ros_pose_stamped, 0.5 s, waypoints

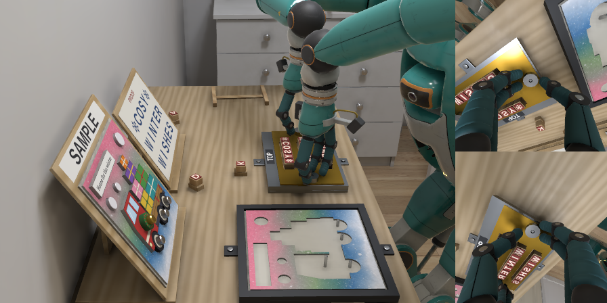R 406 -26 889, 1 0 -100, -92 -38 -1, 27, tips 0 -22 146, 12 22 147, -12 21 146. L 440 162 888, 0 -1 -100, 72 70 -1, 27, tips 0 22 145, 12 -21 147, -12 -22 147. Base. Camera 759 965 1408, -17 -86 -49, -98 20 -1
right_pose: {position: {x: 0.4058, y: -0.0257, z: 0.8892}, orientation: {x: -0.832, y: 0.555, z: -0.002, w: 0.003}}
right_gripper: {position: 0.0267}
right_thumb: {thumb_x: 0.0000, thumb_y: -0.0224, thumb_z: 0.1458}
right_index: {index_x: 0.0115, index_y: 0.0217, index_z: 0.1470}
right_middle: {middle_x: -0.0115, middle_y: 0.0211, middle_z: 0.1463}
left_pose: {position: {x: 0.4400, y: 0.1619, z: 0.8883}, orientation: {x: 0.390, y: 0.921, z: -0.004, w: 0.002}}
left_gripper: {position: 0.0266}
left_thumb: {thumb_x: 0.0000, thumb_y: 0.0222, thumb_z: 0.1453}
left_index: {index_x: 0.0115, index_y: -0.0214, index_z: 0.1468}
left_middle: {middle_x: -0.0115, middle_y: -0.0215, middle_z: 0.1467}
base: {forward: 0.0000, left: 0.0000, turn_left: 0.000}

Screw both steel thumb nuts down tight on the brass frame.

right_pose: {position: {x: 0.4054, y: -0.0255, z: 0.8863}, orientation: {x: -0.974, y: 0.228, z: -0.004, w: 0.001}}
right_gripper: {position: 0.0268}
right_thumb: {thumb_x: 0.0000, thumb_y: -0.0224, thumb_z: 0.1459}
right_index: {index_x: 0.0115, index_y: 0.0216, index_z: 0.1470}
right_middle: {middle_x: -0.0115, middle_y: 0.0206, middle_z: 0.1462}
left_pose: {position: {x: 0.4402, y: 0.1616, z: 0.8854}, orientation: {x: 0.041, y: 0.999, z: -0.005, w: 0.004}}
left_gripper: {position: 0.0263}
left_thumb: {thumb_x: 0.0000, thumb_y: 0.0221, thumb_z: 0.1453}
left_index: {index_x: 0.0115, index_y: -0.0215, index_z: 0.1468}
left_middle: {middle_x: -0.0115, middle_y: -0.0214, middle_z: 0.1467}
